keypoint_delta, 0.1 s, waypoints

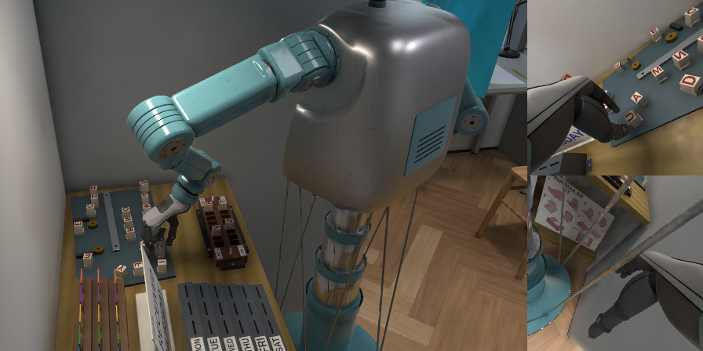R 279 874 1327, 15 99 -1, -98 15 9, 96, tips 15 -12 123, 21 106 124, 4 106 125. L -197 810 955, 0 100 0, 86 0 51, 15, tips 15 -26 124, 15 -68 126, 7 -43 74. Base. Camera 869, 4 53 85, 100 -7 0

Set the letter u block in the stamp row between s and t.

R499500500501500499501501500 L495508510497500496505500501t500500500i500502500m500500500 B500500500
